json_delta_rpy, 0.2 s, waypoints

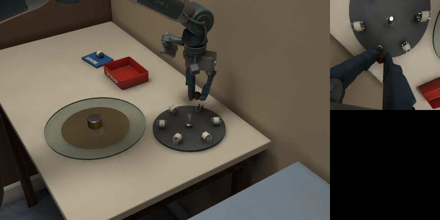R 755 118 64, 0 0 -100, -80 60 0, 20. Base. Camera 375 -898 777, 22 79 -58, 96 -28 -2

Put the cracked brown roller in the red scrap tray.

{"arm": {"position": {"x": -23.8, "y": 34.3, "z": 20.7}, "rotation": {"roll": 0.0, "pitch": 0.1, "yaw": 9.5}, "grip": 0.00}, "base": {"forward": 0.1, "left": 0.0, "turn_left": 0.0}}
